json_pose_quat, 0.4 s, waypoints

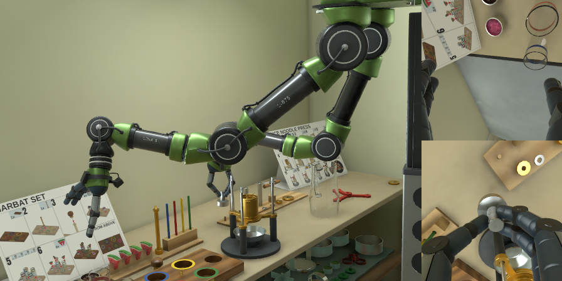R 617 -161 151, -2 -3 -100, -78 -62 4, 7, tips 0 -11 144, 12 13 146, -12 12 146. L 728 506 275, 47 14 -87, -80 49 -35, 126, tips 0 75 145, 12 -74 147, -12 -74 147. Base. Camera -213 1584 744, 44 -88 -20, -90 -43 -5
{"right": {"position": [0.617, -0.161, 0.151], "rotation": [0.019, 0.901, -0.434, -0.003], "gripper": 0.007, "thumb": [0.000, -0.011, 0.144], "index": [0.012, 0.013, 0.146], "middle": [-0.012, 0.012, 0.146]}, "left": {"position": [0.728, 0.506, 0.275], "rotation": [0.245, -0.501, 0.828, -0.063], "gripper": 0.126, "thumb": [0.000, 0.075, 0.145], "index": [0.012, -0.074, 0.147], "middle": [-0.012, -0.074, 0.147]}, "base": [0.000, 0.000, 0.000]}

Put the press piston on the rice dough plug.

{"right": {"position": [0.516, -0.133, 0.242], "rotation": [0.019, 0.915, -0.402, -0.009], "gripper": 0.000, "thumb": [0.000, 0.003, 0.137], "index": [0.012, 0.001, 0.141], "middle": [-0.012, 0.001, 0.141]}}
